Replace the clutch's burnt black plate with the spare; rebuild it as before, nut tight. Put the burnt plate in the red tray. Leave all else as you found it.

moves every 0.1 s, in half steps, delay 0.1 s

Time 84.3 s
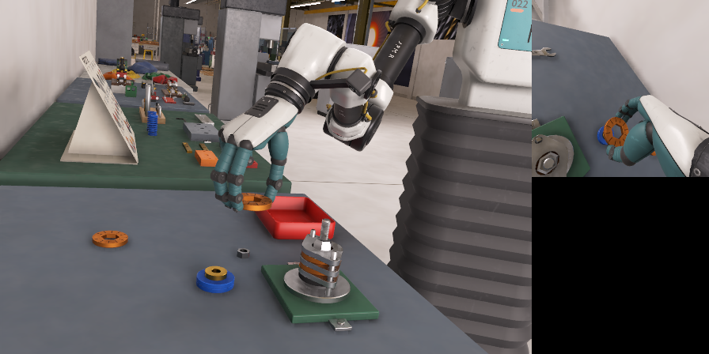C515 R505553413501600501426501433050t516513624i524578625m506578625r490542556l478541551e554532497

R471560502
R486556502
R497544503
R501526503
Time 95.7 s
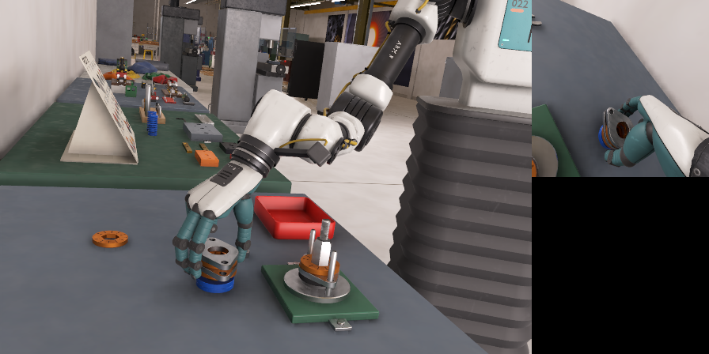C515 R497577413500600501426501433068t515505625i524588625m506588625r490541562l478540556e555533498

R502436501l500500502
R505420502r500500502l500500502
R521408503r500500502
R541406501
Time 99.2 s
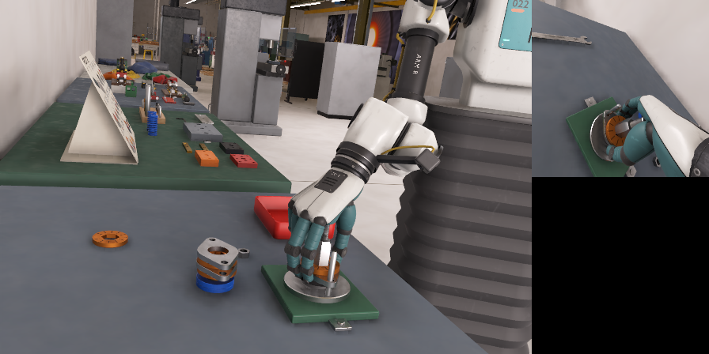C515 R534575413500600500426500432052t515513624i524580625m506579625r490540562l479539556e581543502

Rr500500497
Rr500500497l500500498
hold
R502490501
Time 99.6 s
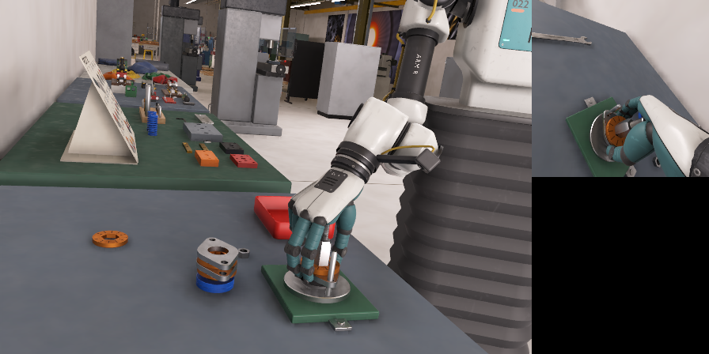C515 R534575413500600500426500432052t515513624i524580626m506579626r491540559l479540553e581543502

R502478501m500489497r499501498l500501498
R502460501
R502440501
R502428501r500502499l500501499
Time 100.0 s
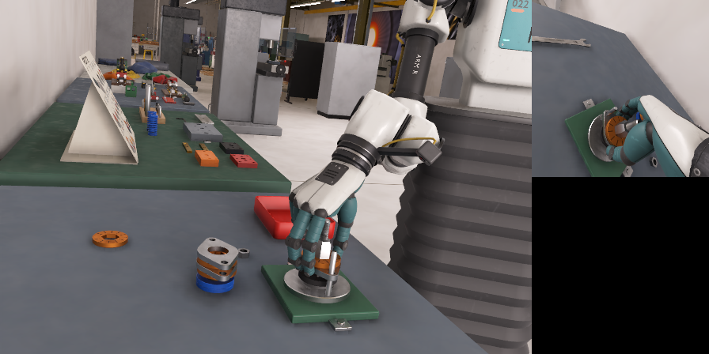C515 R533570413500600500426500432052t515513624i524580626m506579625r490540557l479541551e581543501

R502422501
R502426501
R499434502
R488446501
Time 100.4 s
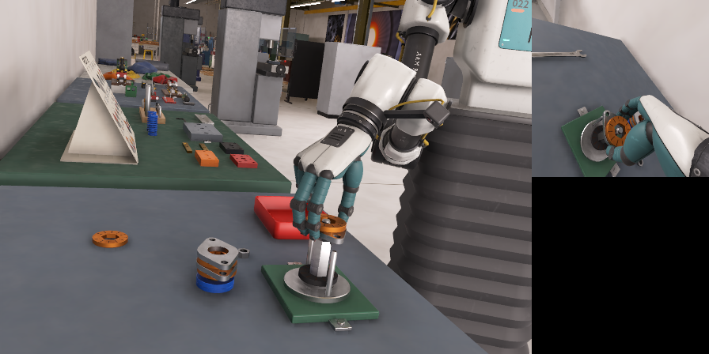C515 R533558413500600500426500432052t515513624i524580626m506579625r490542556l478541551e580542498

R471454502
R447466500
R423474500500502500500
R404486503t500522496r500501499
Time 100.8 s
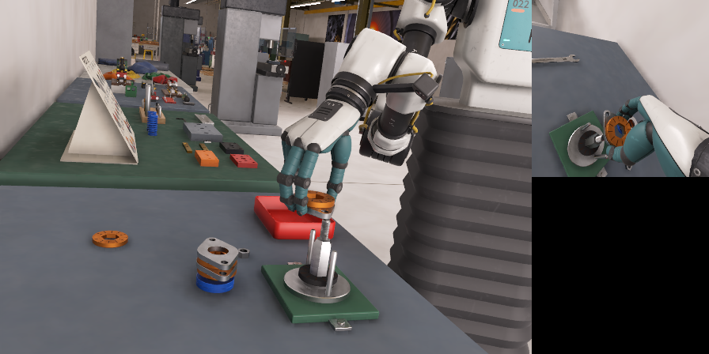C515 R526551413500600500426500432052t515513624i524580626m506579625r490542556l478541551e573539496

R395494503
R400504503
R414514500
R434522501
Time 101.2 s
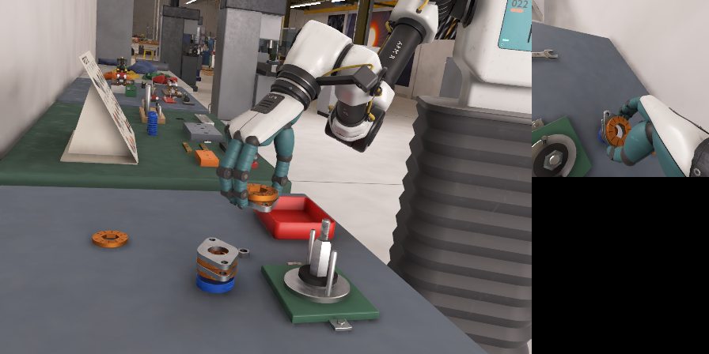C515 R506551413501600500426501433052t514513624i524579626m506579625r490543556l478541551e556533497

R457528502
R475530502
R490528502
R497520501
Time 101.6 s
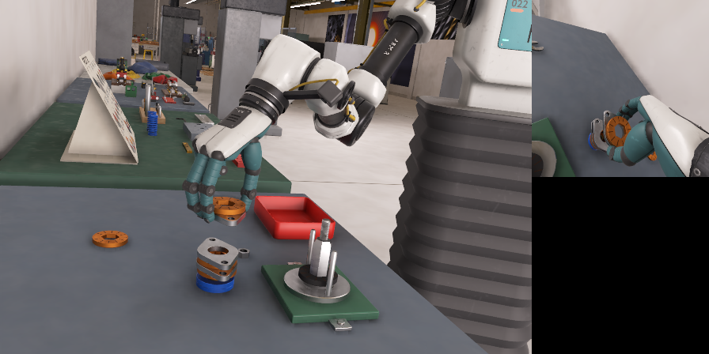C515 R498559413501600500426501433052t514513624i524579626m506579625r490543556l478541551e551531499

R502508501
R502500501
R504496502
hold
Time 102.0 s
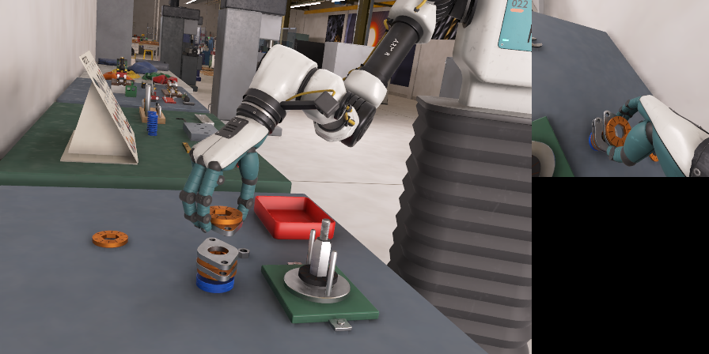C515 R498561413500600500426500433052t514513624i524579626m506579625r490543556l478541551e552531499

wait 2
R502504501
R502518501
R502530501
R502532501499500502500
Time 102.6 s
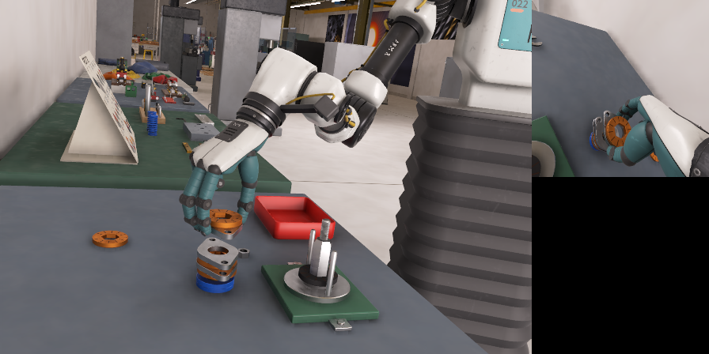C515 R497563413500600500426500433052t514513624i524579626m506579625r490543556l478541551e553532499

R502524501
R504518502
R504510502
R504510502
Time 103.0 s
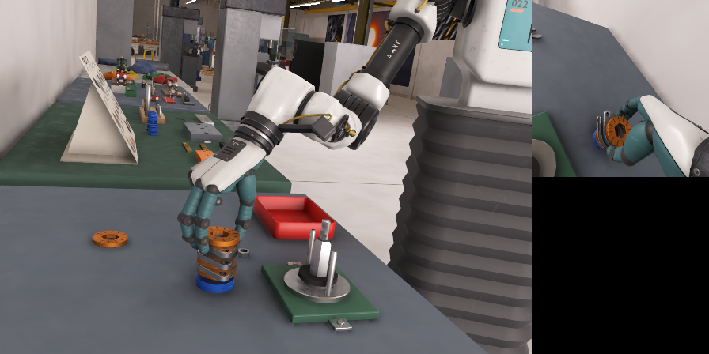C515 R497568412500600500426500433052t514513624i524579626m506579625r490543556l478541551e554533499

Rt502522496
R502498501
hold
hold
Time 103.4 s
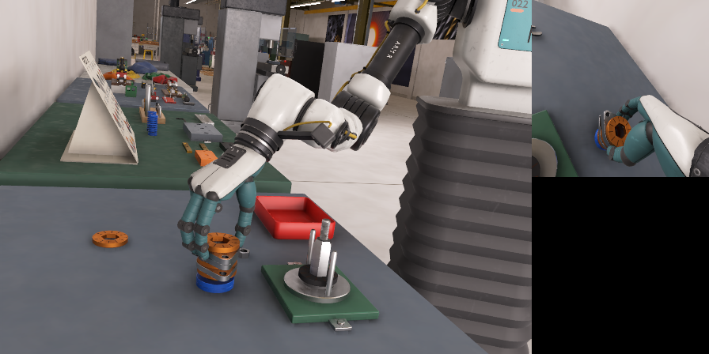C515 R497571413500600500426500433052t515513624i524579626m506579625r490543556l478541551e554533499

hold
hold
R501496503
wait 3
R503498503t501511499i499494499m500494499
Rt501500500i500499500m500499500
Rt500498500i500502500m500502500
Rt500496500i500504500m500504500
Rt500493500i500508500m500509500r500499502l500499501
Rt500494500i500507500r500497503l500498505
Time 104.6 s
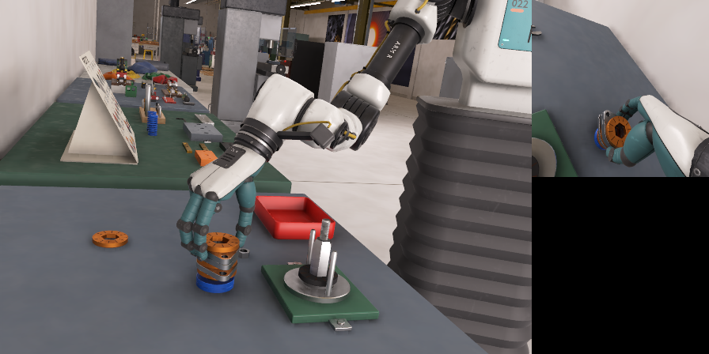C515 R497571413500600500426500433057t515510624i524582626m506581626r490543556l478541551e554533500

Rt500497500i500504500m500505500r500498506l500499504
Rm500501500r500499504l500499503
R502486501t500501500l501499504
R502468501r500500502l501499504
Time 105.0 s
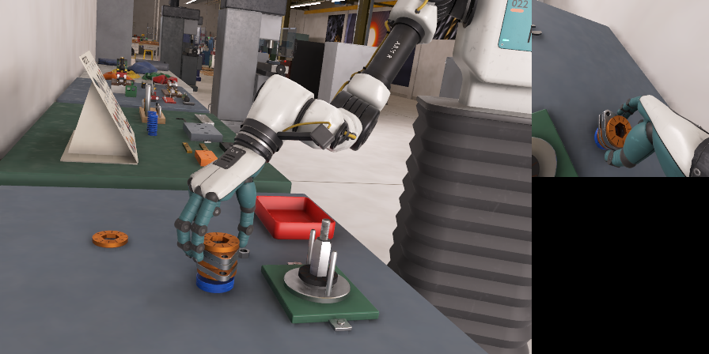C515 R497571413500600500426500433069t515505624i524588626m506588626r490540561l478540555e554533500

R503446499l501500504
R504430500r500500502
R520424500500498500500r500500502
R541426501500494500500r500500502
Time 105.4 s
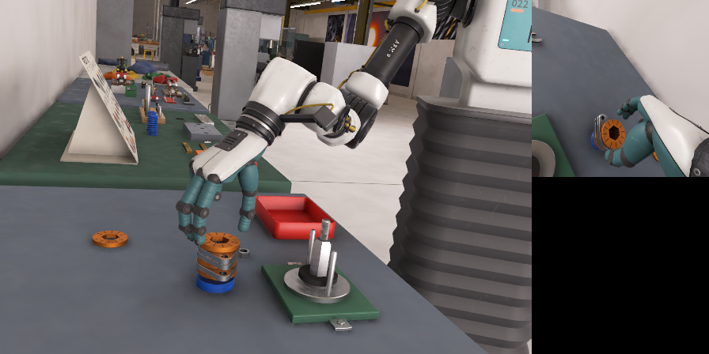C515 R498561413500600500426500433068t515505624i524588626m506588626r490540563l479539559e552531499

R570438501500492500500r500500502
R595456504
R611476502503494499500
R618490501501494498500
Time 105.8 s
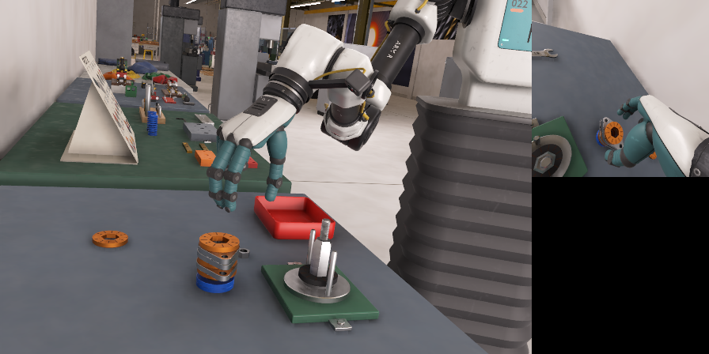C515 R509551413499600500428499430068t515506624i524588626m506588626r490540565l479539560e556534499

R607502501501494498500
R589516503500496500500
R563530502500496500500
R537546501500496500500
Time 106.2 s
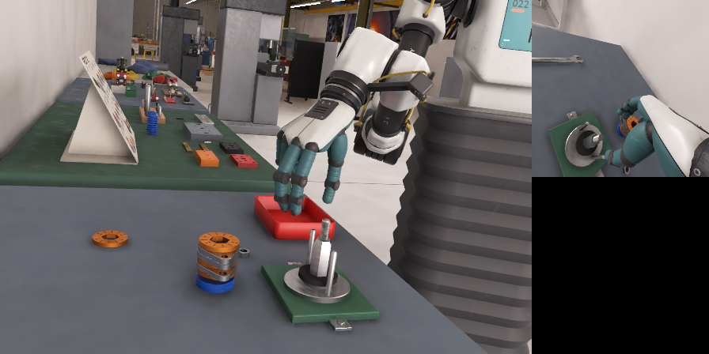C515 R530552413500600500431500428068t515506624i524588626m506588626r490540566l479539560e575540498

R517558501
R505570502
R502574501
R502570501
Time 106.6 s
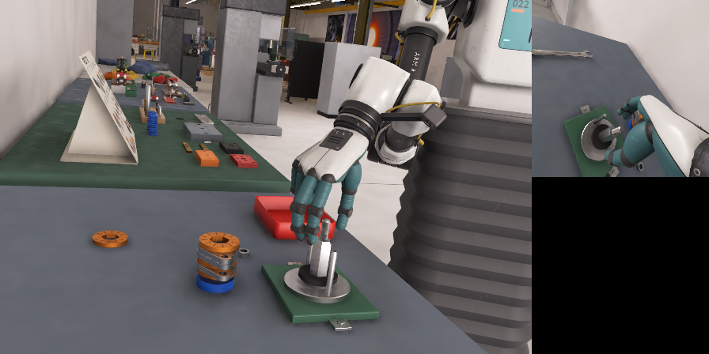C515 R533564413500600500432500427068t515506624i524588626m506588626r490540566l479539560e579543502

R504556502
R504544502
R502528501
R502514501
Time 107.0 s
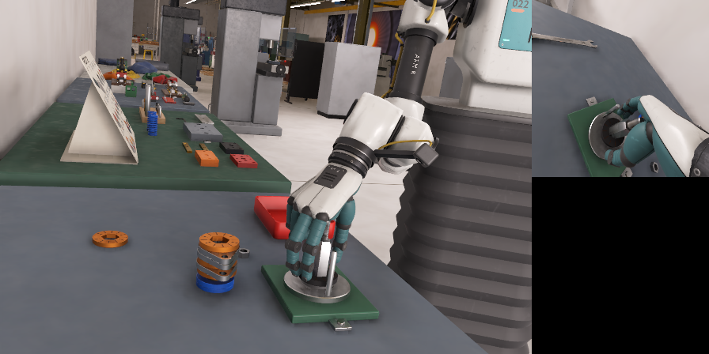C515 R533576413500600500432500427068t515506624i524588626m506588626r490540566l479539560e580544504

R502502501
R502498501
Rt500506500i500496500m500495500
hold
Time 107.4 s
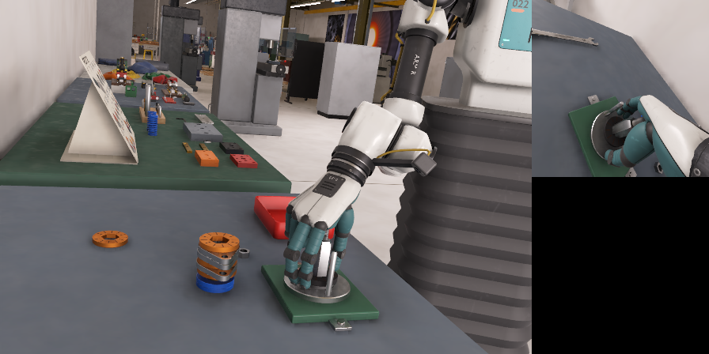C515 R533577413500600500432500427068t515506624i524588626m506588626r490540566l479539560e580544504

Ri500496500m500495500
Rt500505500i500496500m500495500
Rt500504500i500496500m500495500
Rt500504500i500495500m500494500
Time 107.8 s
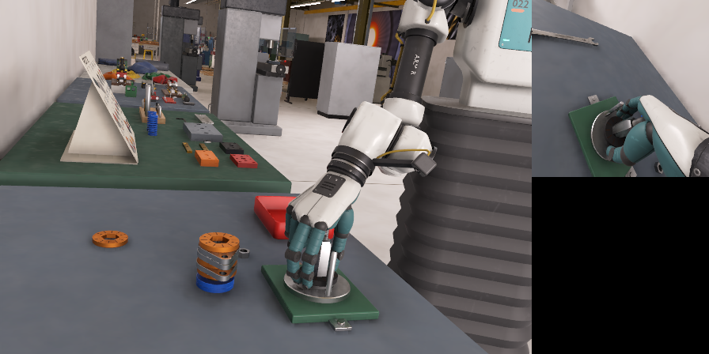C515 R533577413500600500432500427055t515513624i524583626m506581626r490540566l479539560e580544504

Rt500504500i500495500m500499500
Rt500499500i500495500
Rt500504500i500499500m500497499
Rt501509499i500498499m500494498r500500498l500500498
Rt501514498i499496499m500493498r500500497
Rl501500497
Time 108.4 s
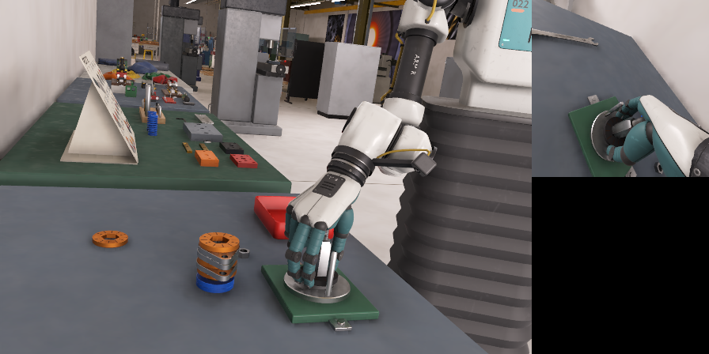C515 R533577413500600500432500427051t515513624i524580626m506579625r490540565l479539559e580544504

Rt501513499i499494500m500493499r500500497
Rr500500497l501501497
Rt500512499
Rr500500497l500500498
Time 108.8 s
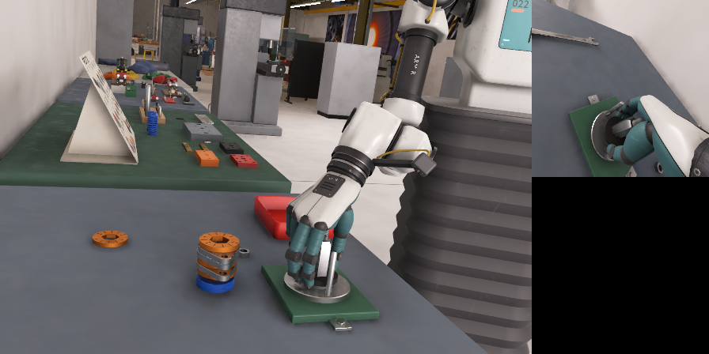C515 R533577413500600500432500427050t515515624i524580626m506579625r490540561l479540556e580544504

R502488501l500500498
R502470501r499501497l500500498
R502448501
R502430501l500501498
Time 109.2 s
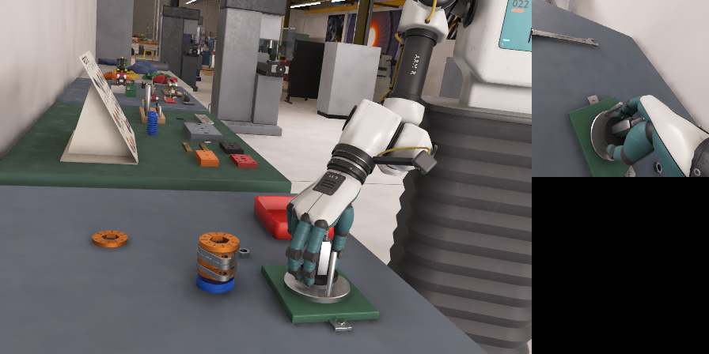C515 R533574413500600500432500427050t515514624i524579626m506579625r490541558l479540553e579543504

R502420501
R503416499r500501499
R502424505500504500500
R502430514500512500500
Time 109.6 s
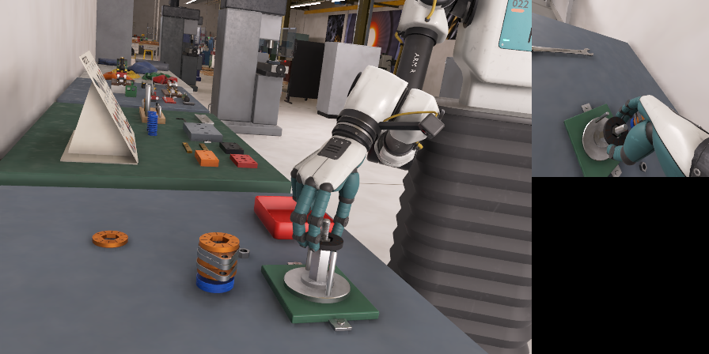C515 R533560413500600500432500427050t515514624i524579626m506579625r490541557l478541551e578542499

R501444542500520500500r500502499l500501499
R502458573500526500500
R501476604502528501500
R501488619502526501500
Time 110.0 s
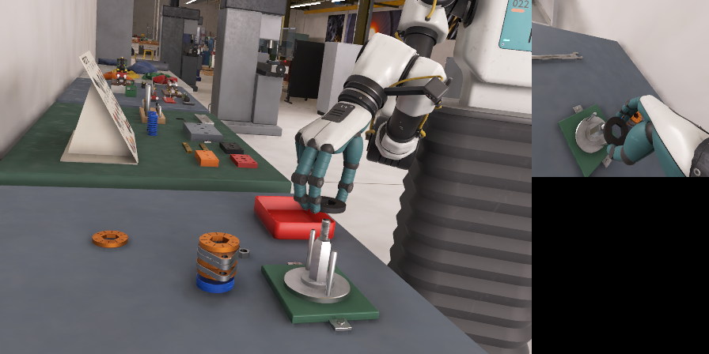C515 R533551420500600499424500435050t515514624i524579626m506579625r490543556l478542551e578542501

R501496623501524498500
R501502623501522498500
R502506622500524500500
R502512622502528501500
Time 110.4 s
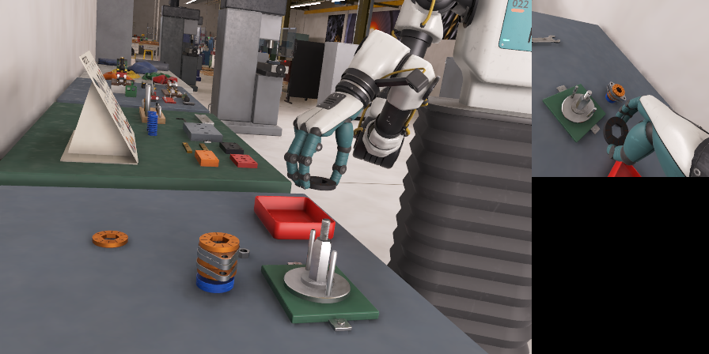C515 R533551446500600500413500450050t515514624i524579626m506579625r490543556l478542551e573545526

R502518617502532501500
R501526613502536501500
R501538599500538500500
R502548582501540498500
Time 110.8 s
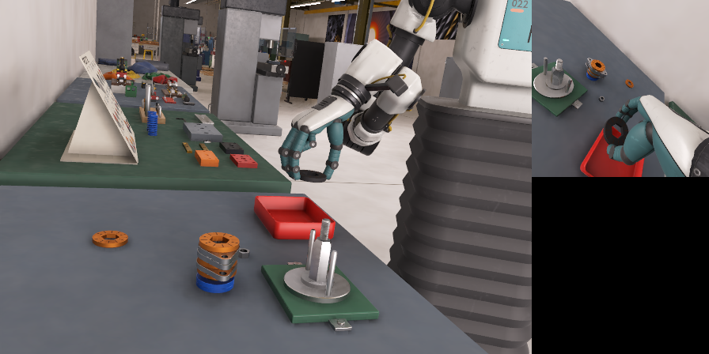C515 R533555469500600500405500470050t515514624i524579626m506579625r490543556l478542551e569541550

R501552555500536500500
R504552530502532501500
R504540511502522501500
R502520501
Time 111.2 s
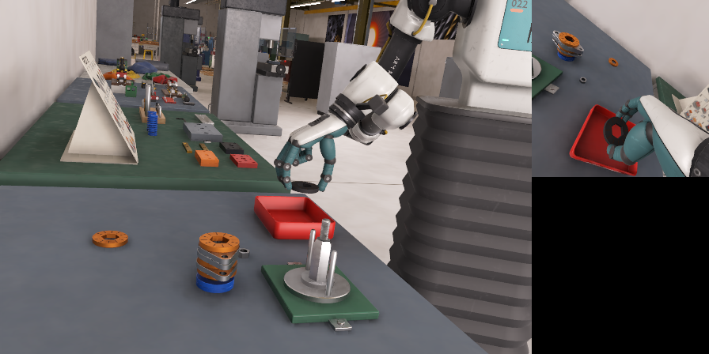C515 R533564479500600500400500491050t515514624i524579626m506579625r490543556l478542551e574540556

R501504498
hold
hold
hold
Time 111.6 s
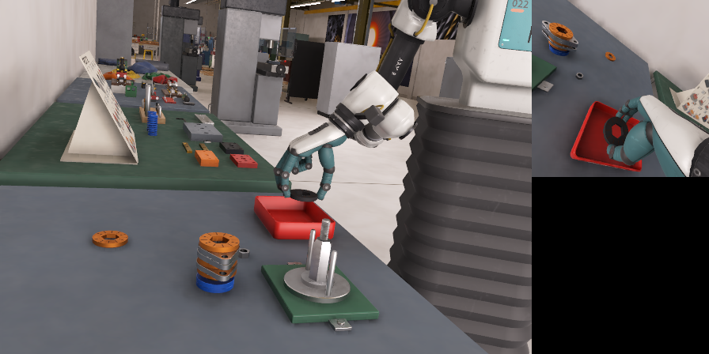C515 R533567479500600500400500496050t515514624i524579626m506579625r490543556l478542551e576541556

hold
R502496495
R501496494
hold
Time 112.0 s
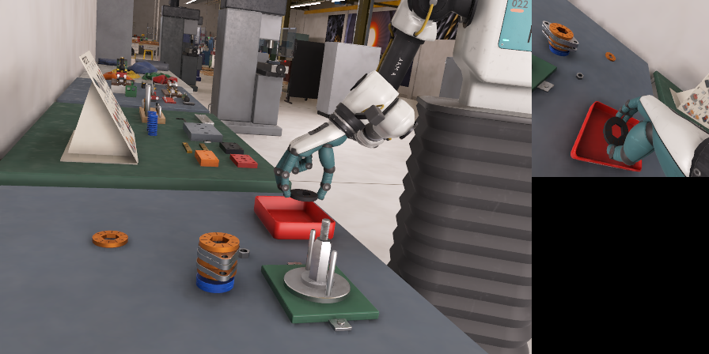C515 R533567479500600500400500495050t515514624i524579626m506579625r490543556l478542551e576541556

R502498496
hold
hold
R502512496
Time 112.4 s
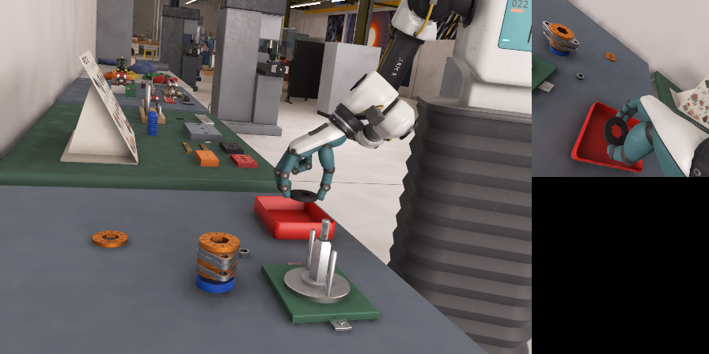C515 R533567479500600500400500495050t515514624i524579626m506579625r490543556l478542551e576541555

R500528496
R499546497
R501552498
R503550499
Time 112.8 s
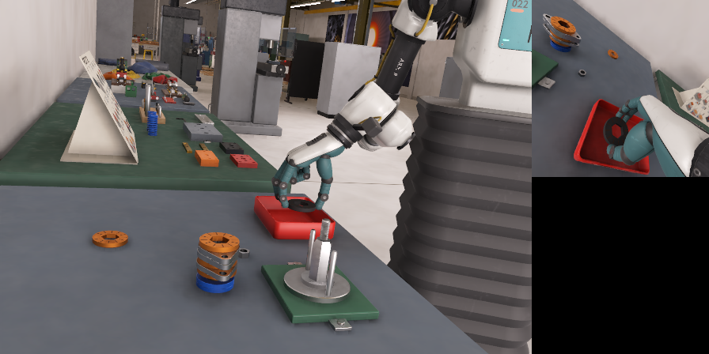C515 R532575478500600500400500495050t515514624i524579626m506579625r490543556l478542551e579541556

R503538499
R501526498
R501518498
hold
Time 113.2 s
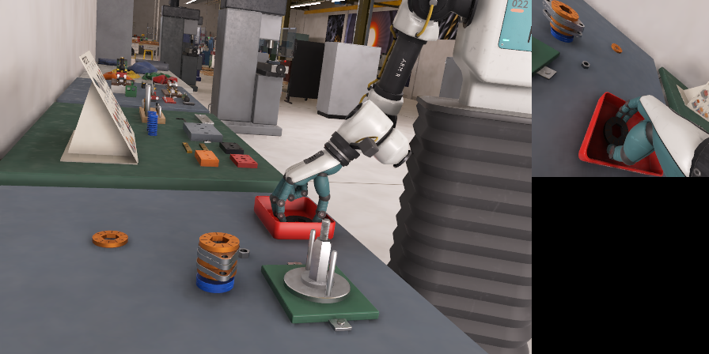C515 R532582478500600500400500495050t515514624i524579626m506579625r490543556l478542551e581542556

hold
R503498499
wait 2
R503500499t500506500i500497500m500497500
Rt500499500i500499500m500499500
Rt500498500i500502500m500502500
Rt500496500i500504500m500504500
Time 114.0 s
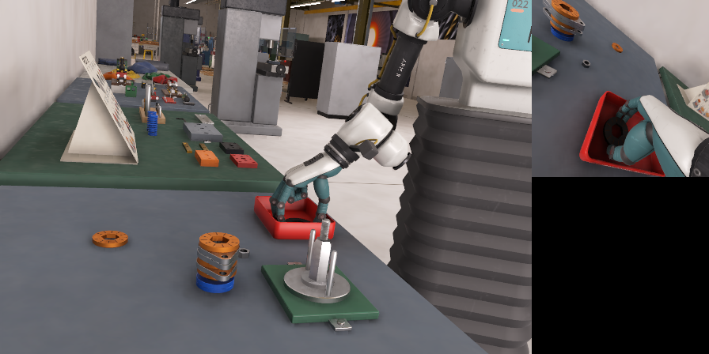C515 R532582478500600500400500495052t515513625i524580626m506579626r490543556l478542551e581542556

Ri500504500m500504500
hold
Rt500497500m500502500
Rm500502500
R501494498
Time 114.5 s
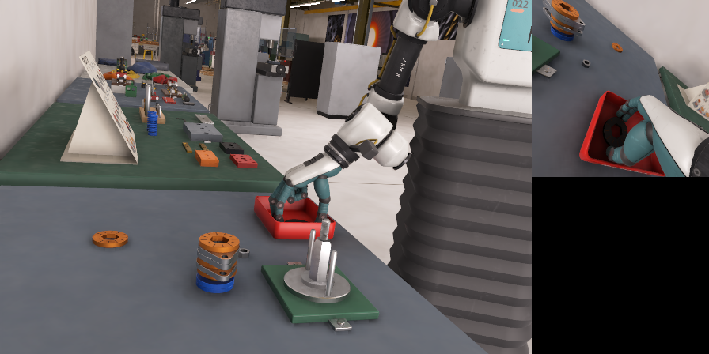C515 R532582479500600500400500495058t515511625i524584626m506583625r490543556l478542551e581542556

R501482498t500497500
R502464496
R502448496t500500499r500499501l500499501
R502444496t500501500r500499502
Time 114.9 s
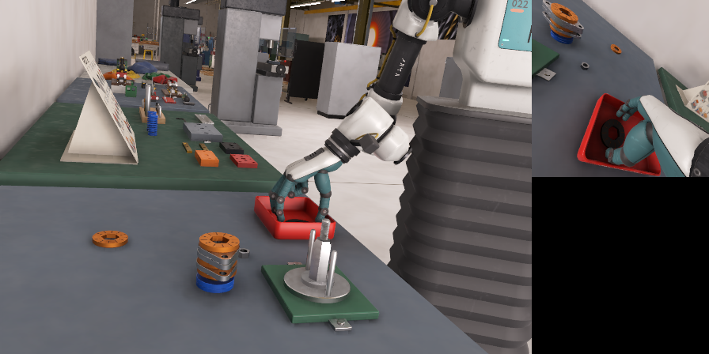C515 R532578478500600500400500495061t515508625i524584626m506584625r490543556l478542551e580542556

R501454498m500499500r500498506l500499504
R503472499t500501500r500499504l501497505
Rr500498507l501498506
Rr500499505
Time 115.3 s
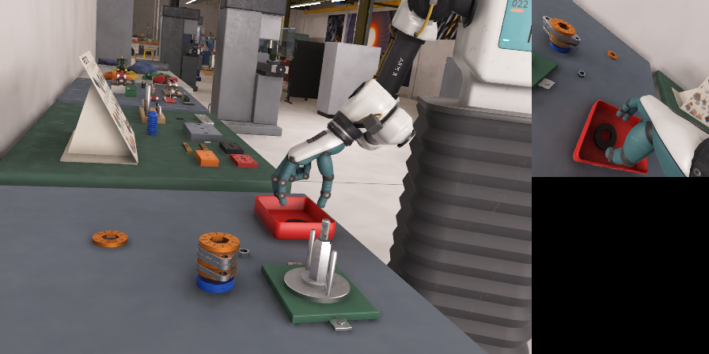C515 R532571479500600500400500495059t515510624i524584626m506583625r490541561l478539555e577541556

Rr500499504l500501503
Rl500500502
Rr500500501
Rt500498500i499503500m500495498
Rt500491501i497510501m499481489
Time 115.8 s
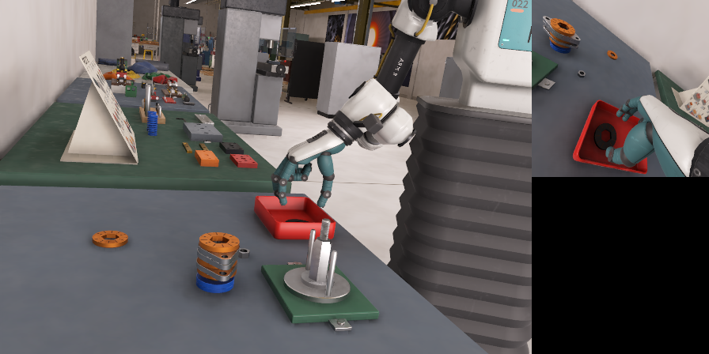C515 R532571479500600500400500495058t515510624i524584626m506582625r490540566l478539559e577541555

Rt500483500i494517499m499464468
Rt500481499i494518498m500467460
Rt500486498i494512497m501482463
Rm501495479
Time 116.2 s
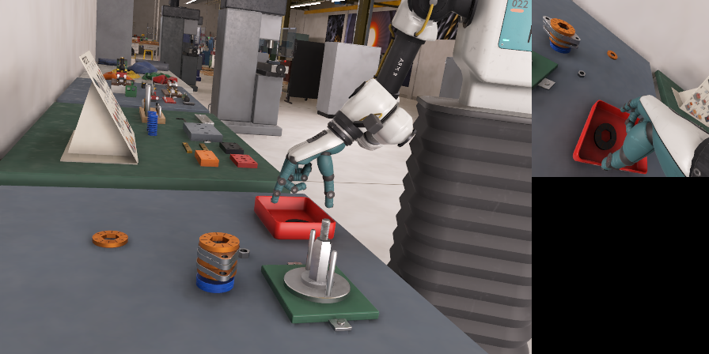C515 R532571479500600500400500495070t515490624i517605624m505544584r490540566l478539559e577541555

hold
Rm500500497
R501496498
hold
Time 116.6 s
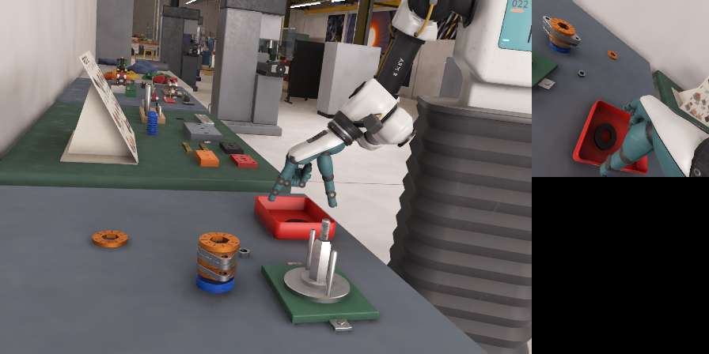C515 R532571479500600500400500495072t515488623i515606624m506544575r490540566l478539559e577541555

hold
R488494492496508500500t500502501i500496502
R470488484490514502500t500512502i500482499
R441486471488516503500i500485501
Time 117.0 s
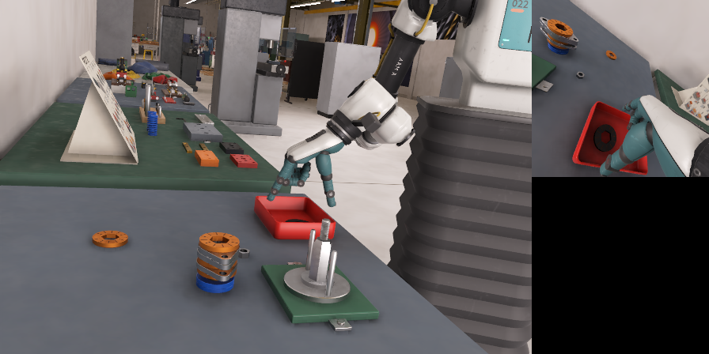C515 R530570477500600497400500500067t515490624i515599625m506544575r490540566l478539559e573541555

R419490461488514501500t500513501i500489498
R402492455488512501500i500494493
R398494454490512502500i500495492
R398494454492510503500t500501497i500497493
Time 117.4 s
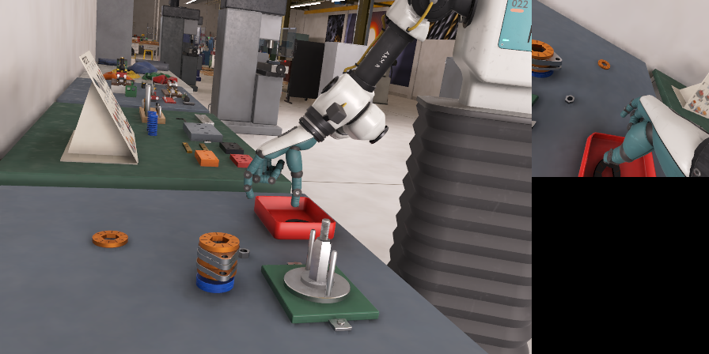C515 R512569470498599490400499509046t515504625i515584619m506544575r490540566l478539559e552533551

R399494452493510501500t500505493
R400494454493508501500t500504494
R398496454495508502500t500504493
R399498456495508502500t500502498i500498500
